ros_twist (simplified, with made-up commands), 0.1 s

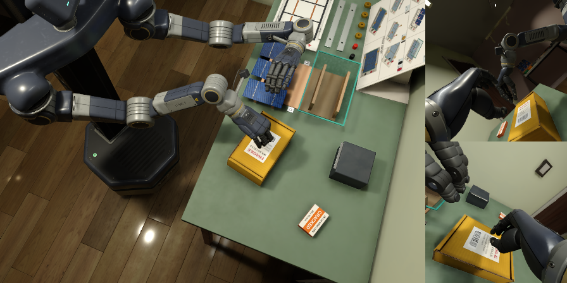R 632 196 936, 26 13 -96, 96 7 27, 8, tips 14 36 124, 21 57 127, 4 62 126, -13 63 123, -30 66 112. L 572 317 998, 34 -77 -54, 5 59 -81, 62, tips 15 -8 124, 21 -85 125, 4 -85 125, -13 -86 122, -27 -88 109. Base. Camera 804 -241 1967, -25 28 -93, 76 65 -1

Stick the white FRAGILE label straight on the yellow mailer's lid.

right_twist: {linear: {x: -0.029, y: -0.223, z: 0.089}, angular: {x: 0.00, y: 0.00, z: 0.00}}
right_gripper: {position: 0.060}
right_thumb: {thumb_x: 0.000, thumb_y: 0.000, thumb_z: 0.000}
right_index: {index_x: 0.000, index_y: 0.000, index_z: 0.000}
right_middle: {middle_x: 0.000, middle_y: 0.000, middle_z: 0.000}
right_ring: {ring_x: 0.000, ring_y: 0.000, ring_z: 0.000}
right_little: {little_x: 0.019, little_y: 0.025, little_z: -0.005}
left_twist: {linear: {x: 0.000, y: 0.000, z: 0.000}, angular: {x: 0.00, y: 0.00, z: 0.00}}
left_gripper: {position: 0.062}
left_thumb: {thumb_x: 0.000, thumb_y: 0.000, thumb_z: 0.000}
left_index: {index_x: 0.000, index_y: 0.000, index_z: 0.000}
left_middle: {middle_x: 0.000, middle_y: 0.000, middle_z: 0.000}
left_ring: {ring_x: 0.000, ring_y: 0.000, ring_z: 0.000}
left_little: {little_x: 0.000, little_y: 0.000, little_z: 0.000}
cmd_vel: {linear: {x: 0.000, y: 0.000}, angular: {z: 0.00}}
